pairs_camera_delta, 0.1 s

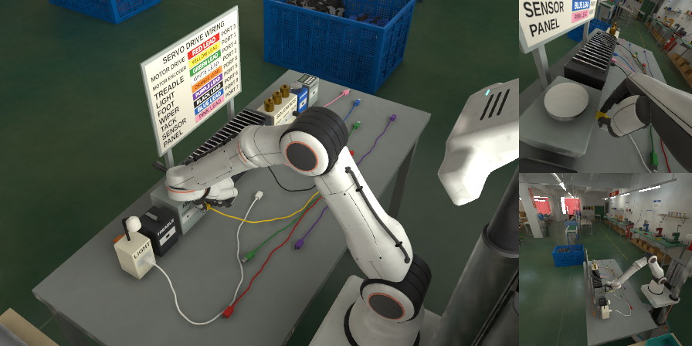R -160 95 1411, -19 60 78, 63 -53 57, 0, tips 19 53 176, 24 83 179, 9 64 89, -15 61 79, -31 59 72. Base. Camera 1095, -1 -74 -67

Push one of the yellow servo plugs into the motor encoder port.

position x=-6 y=-2 z=+2 rotation rx=+0.1 ry=-0.5 rz=+0.0 thumb thumb_x=+7 thumb_y=+26 thumb_z=-10 index index_x=+4 index_y=-28 index_z=-11 middle middle_x=+0 middle_y=+0 middle_z=+0 ring ring_x=+0 ring_y=+0 ring_z=-1 little little_x=+1 little_y=+0 little_z=+0 | base forward=+0 left=+0 turn_left=+0.0
